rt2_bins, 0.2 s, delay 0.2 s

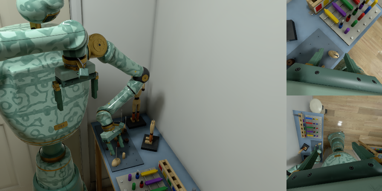R 348 -18 645, 0 1 -100, 0 -100 -1, 110. L 160 292 119, 47 10 -88, 22 -98 0, 66. Base. Camera 965 -336 1080, -61 60 -51, 67 74 7

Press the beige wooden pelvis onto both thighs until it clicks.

0 128 128 128 128 128 128 0 128 127 111 128 127 116 101 128 128 128
